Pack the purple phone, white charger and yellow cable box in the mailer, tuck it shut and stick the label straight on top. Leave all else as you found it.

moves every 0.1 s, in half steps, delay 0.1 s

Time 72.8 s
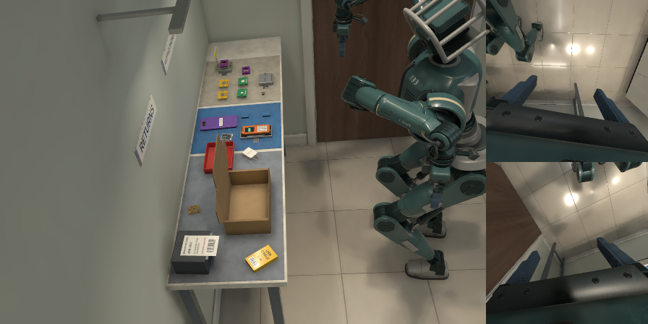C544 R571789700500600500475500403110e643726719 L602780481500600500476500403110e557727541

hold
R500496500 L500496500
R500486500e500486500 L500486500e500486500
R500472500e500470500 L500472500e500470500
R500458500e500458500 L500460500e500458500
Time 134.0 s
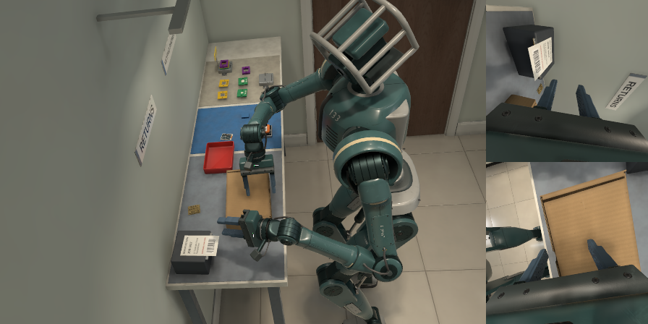C544 R474804515502594466400502500076e491774604 L444784468406518530484402511038e561807440

L509508481512482496500
L503506490505490497500
L500502497
L498500501500500500500
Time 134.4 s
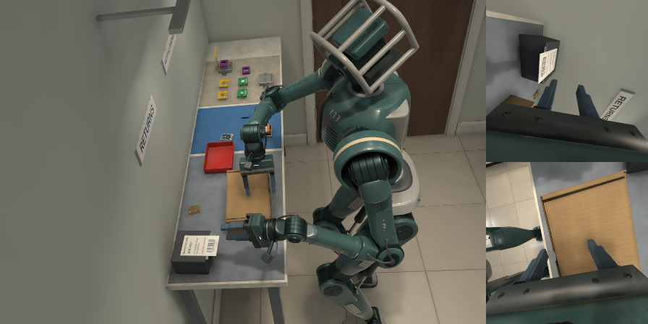C544 R474804515502594466400502500076e491774604 L446785464404519519481402501038e565810454

hold
R503512500 L497504500
R502496503 L493516500
R499478508 L488530501
R490464524500500497500 L486542500
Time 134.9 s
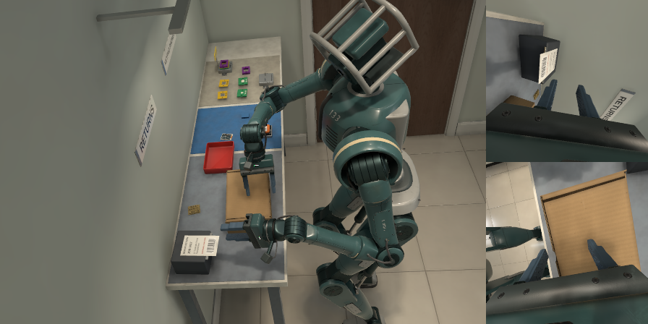C544 R474803516504594467400504499076e490773604 L445787464404519520481402501038e565810454

R480460544498500501500 L486548500500498500500e507498500
R472466564 L483552500
R466468576500500503500e514486554 L481548501
R463470578501500504500 L475538503
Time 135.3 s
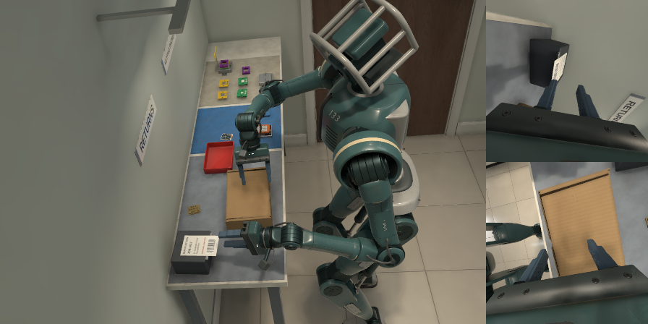C544 R470796524504594466400504499076e491770610 L442796465404519519481402501038e566810454

R464472577501500504500 L469526505
R469476564 L465516506
R478482548500500503500 L466510504
R489492525 L480504502
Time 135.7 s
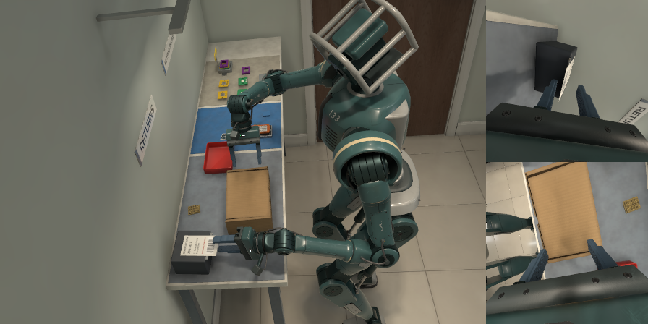C544 R463790539501594466400501500076e494766621 L436802465404519519481402501038e561811455

hold
hold
hold
R500500500502500499460 L500500500501500502462
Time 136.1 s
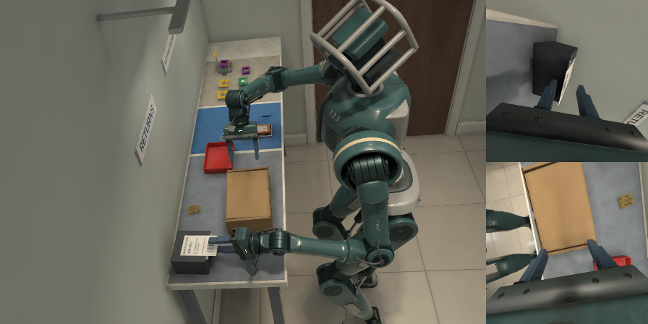C544 R462789543500594466400500499076e495766623 L434802466404519519481402501038e559812455

R500500500500500500460
R500500500500500500460
R500500500500500500460
R500500500500500500460
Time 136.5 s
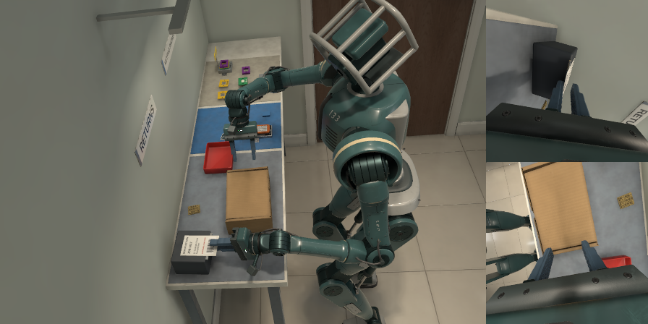C544 R462789543500594466400500499050e495765623 L434802466403518519482402500011e559812455

R500502500500500500460
R500502500500500500463
hold
hold
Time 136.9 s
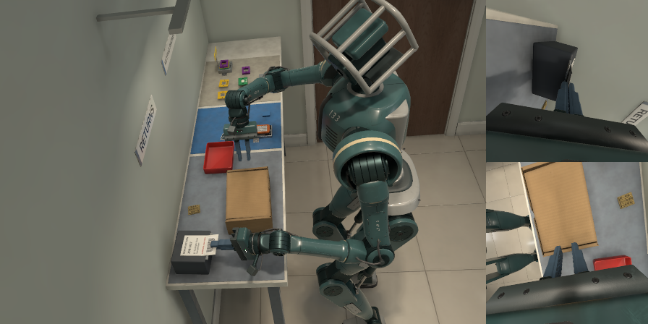C544 R462789543500594466400500499014e495766623 L434802466403518519482402500000e559812455

hold
hold
hold
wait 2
L507482500
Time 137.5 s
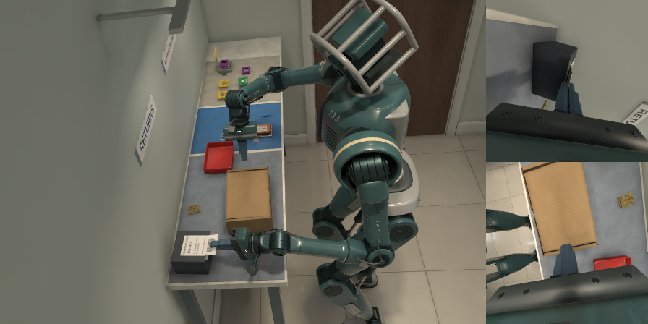C544 R462789543500594466400500499000e495766623 L434802466403518519482402500000e559812455

L514462500e502500503
L528446497e508498504
L532442497e510498497
R500500500 L527450507500506503500
